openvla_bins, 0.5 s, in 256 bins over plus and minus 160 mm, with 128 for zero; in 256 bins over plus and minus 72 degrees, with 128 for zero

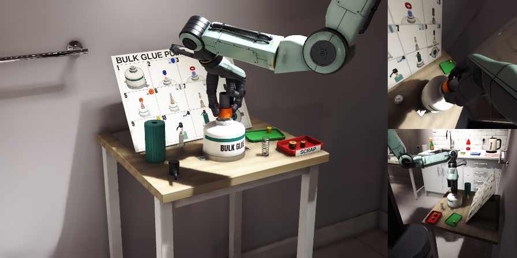R 85 -60 1538, 1 94 34, 73 -24 64, 40, tips 18 25 148, 31 85 150, 8 85 150, -13 51 67. Camera 607, -1 -94 -34

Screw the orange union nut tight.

128 128 128 127 56 102 110 128 124 128 128 132 128 128 134 128 128 126 135
